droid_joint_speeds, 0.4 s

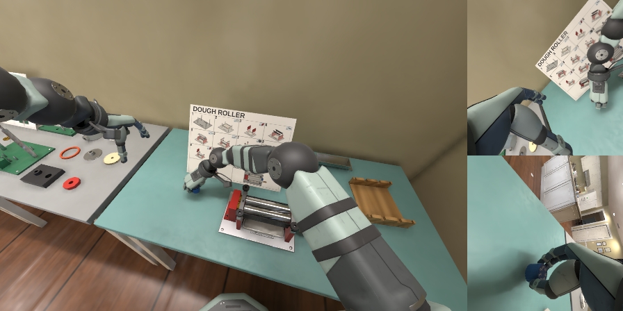R joints 107 -17 19 61 -30 -28 -86, 528 147 898, 31 16 -94, -46 89 0, 24, tips 12 20 104, 20 57 106, 5 56 106, -8 34 51. L joints 164 48 41 113 58 -18 -39, 477 255 1172, 0 0 -100, -98 18 0, 81, tips 12 9 104, 20 -88 105, 5 -88 106, -8 -34 55. Torso joints 745. Base. Camera 136 1 1480, 70 -1 -72, -2 -100 0

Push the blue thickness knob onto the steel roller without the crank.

[0.25, 0.04, 0.07, 0.11, -0.04, -0.10, 0.12, 0.87, -0.003, -0.032, 0.012, 0.003, 0.016, 0.004, 0.001, 0.017, 0.005, 0.000, 0.003, -0.005, 0.00, 0.00, 0.00, -0.01, 0.00, 0.00, 0.00, 0.00, 0.000, 0.000, 0.000, 0.000, 0.000, 0.000, 0.000, 0.000, 0.000, 0.000, 0.000, 0.000, 0.000, 0.000, 0.000, 0.000]
